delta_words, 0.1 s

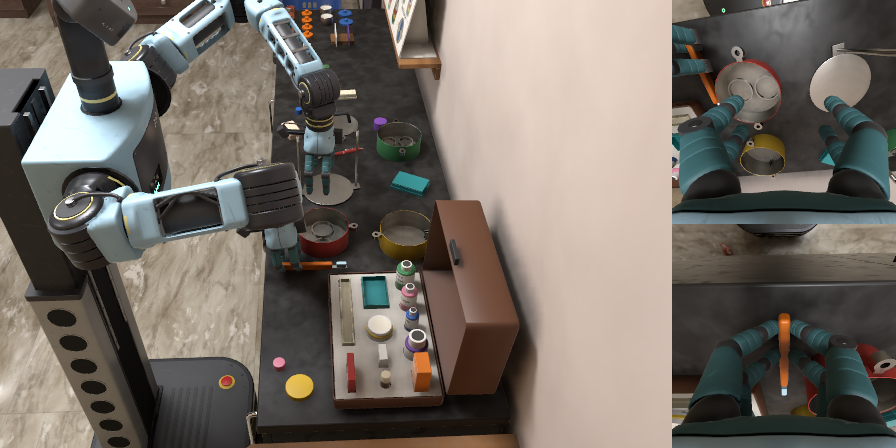R -99 993 956, 14 99 0, -4 0 100, 7, tips 18 -11 131, 19 12 131, -19 12 131, -19 -11 131. L -33 869 1115, 0 100 0, 10 0 100, 83, tips 19 50 131, 19 -50 131, -19 -50 131, -19 50 131. Base. Camera 1013, 0 68 74, 100 0 0

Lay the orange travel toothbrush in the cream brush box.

R left 5 up 17 near 2 cw 3 close 7t500510496i500484493m500484493r500515493 L right 0 open 1t500500500i500500500m500500500r500500500 B500500500
